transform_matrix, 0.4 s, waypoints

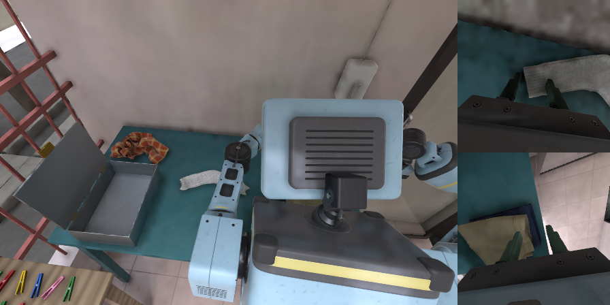R 428 -263 903, 0 0 -100, 2 -100 0, 49. L 717 39 740, 23 -2 -97, 0 -100 2, 50. Base. Camera -107 202 1569, 67 8 -74, 14 -99 2
right matrix: 1.000 0.015 0.004 0.428 0.015 -1.000 0.005 -0.263 0.004 -0.005 -1.000 0.903; gripper: 0.049
left matrix: 0.973 -0.004 0.232 0.717 0.002 -1.000 -0.024 0.039 0.232 0.024 -0.972 0.740; gripper: 0.050
base: 0.000 0.000 0.000

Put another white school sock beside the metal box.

right matrix: 1.000 0.016 0.004 0.429 0.015 -1.000 0.005 -0.264 0.004 -0.005 -1.000 0.903
left matrix: 0.973 -0.004 0.233 0.718 0.002 -1.000 -0.024 0.038 0.233 0.024 -0.972 0.735
